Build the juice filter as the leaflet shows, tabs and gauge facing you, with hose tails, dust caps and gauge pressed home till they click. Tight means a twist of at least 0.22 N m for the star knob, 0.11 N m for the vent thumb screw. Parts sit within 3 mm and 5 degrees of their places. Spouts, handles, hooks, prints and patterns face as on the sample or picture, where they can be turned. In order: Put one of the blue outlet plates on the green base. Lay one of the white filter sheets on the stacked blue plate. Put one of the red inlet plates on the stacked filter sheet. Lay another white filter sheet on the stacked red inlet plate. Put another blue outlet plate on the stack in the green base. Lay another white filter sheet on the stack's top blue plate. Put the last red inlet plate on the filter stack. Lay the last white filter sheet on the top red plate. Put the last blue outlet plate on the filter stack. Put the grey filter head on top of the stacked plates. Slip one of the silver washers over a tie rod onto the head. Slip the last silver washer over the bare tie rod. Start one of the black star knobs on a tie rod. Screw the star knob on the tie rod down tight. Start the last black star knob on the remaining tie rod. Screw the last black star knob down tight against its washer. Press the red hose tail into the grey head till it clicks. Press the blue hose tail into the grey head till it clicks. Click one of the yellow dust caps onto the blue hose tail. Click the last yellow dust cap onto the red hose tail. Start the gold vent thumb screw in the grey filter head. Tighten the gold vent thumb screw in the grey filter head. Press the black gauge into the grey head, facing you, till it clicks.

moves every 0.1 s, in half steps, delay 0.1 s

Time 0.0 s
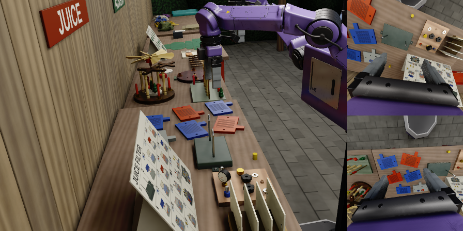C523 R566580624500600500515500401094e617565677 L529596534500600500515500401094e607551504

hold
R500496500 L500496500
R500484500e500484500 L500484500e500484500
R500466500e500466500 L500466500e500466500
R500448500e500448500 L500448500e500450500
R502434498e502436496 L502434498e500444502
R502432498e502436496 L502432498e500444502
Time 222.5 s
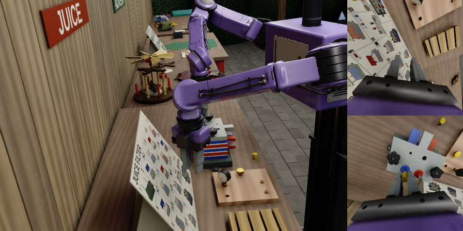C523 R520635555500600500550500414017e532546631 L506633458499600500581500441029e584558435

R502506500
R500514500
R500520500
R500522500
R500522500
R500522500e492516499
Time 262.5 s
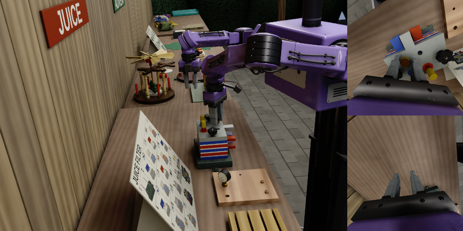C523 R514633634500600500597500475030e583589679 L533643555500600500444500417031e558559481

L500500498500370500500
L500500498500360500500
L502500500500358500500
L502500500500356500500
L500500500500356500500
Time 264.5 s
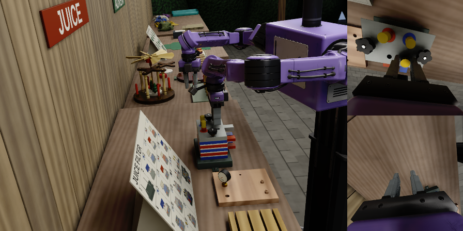C523 R514633634500600500597500475030e583589679 L533643555500600501487499599031e557572476

L500500500500356500500
L500500500500358500500
L502500498500356500500
L500500498500380500500
L500500498500424500500
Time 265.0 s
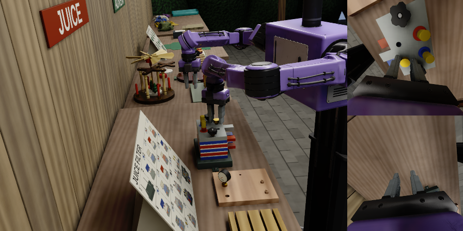C523 R514633634500600500597500475030e583589679 L533643555500600500409500542031e557577476

L500500500500464500500
hold
L500500500500498500469
hold
L500500500
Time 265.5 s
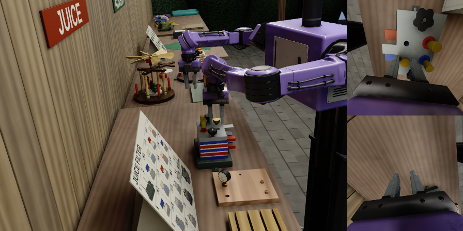C523 R514633634500600500597500475030e583589679 L533643555500600500400500510030e557580475

hold
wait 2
L500500500500542500500
L500500500500584500500
L500500500500618500500
L500500500500632500500
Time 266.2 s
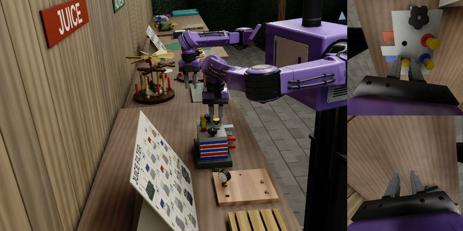C523 R514633634500600500597500475030e583589679 L533643555500600500404500528023e557578476

L500500500500634500500
L500500500500636500500
L500500500500636500500
L500500500500636500500
L500500500500636500500
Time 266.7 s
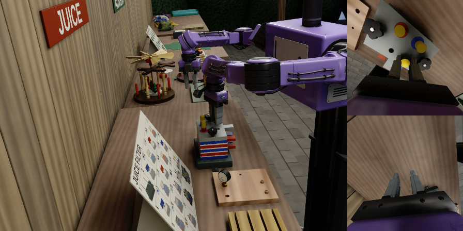C523 R514633634500600500597500475030e583589679 L533643555500600500465500594023e557573476

L500500498500636500500
L500500498500636500500
L500500498500636500500
L500500498500636500500
L500500498500636500500
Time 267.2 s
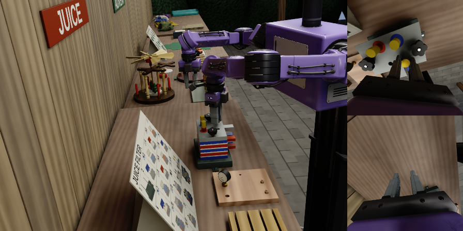C523 R514633634500600500597500475030e583589679 L533643556500600500556500583023e557568477

L500500498500636500500
L500500498500636500500
L500500498500636500500
L500500498500636500500
L500500498500636500500
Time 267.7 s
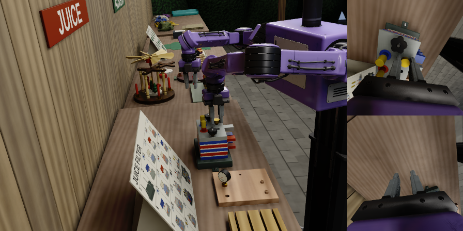C523 R514633634500600500597500475030e583589679 L533643556500600500600500501023e558564478

L500500498500636500500
L500500498500636500500
L500500498500632500500
L498500498500616500500
L498500498500592500500
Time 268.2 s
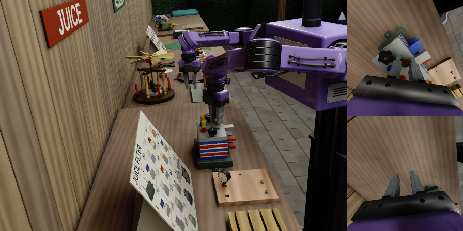C523 R514633634500600500597500475030e583589679 L533643556500600500559500419023e558562480

L498500498500560500500
hold
hold
hold
hold
